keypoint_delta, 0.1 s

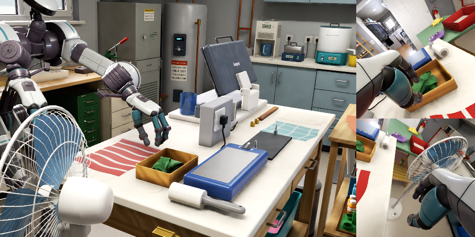R -422 388 1110, 0 100 0, 58 0 -81, 45, tips 21 26 154, 30 90 154, 6 91 155. L -71 436 1213, 21 97 -11, -84 23 49, 26, tips 21 -35 153, 29 -82 155, 6 -81 154. Base. Camera 1417, 1 28 96, 100 -4 0

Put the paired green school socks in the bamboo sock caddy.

R501500500497499504502500497t500500499i500500500m500500500 L502501502497501501504499496t500500500 B500500500
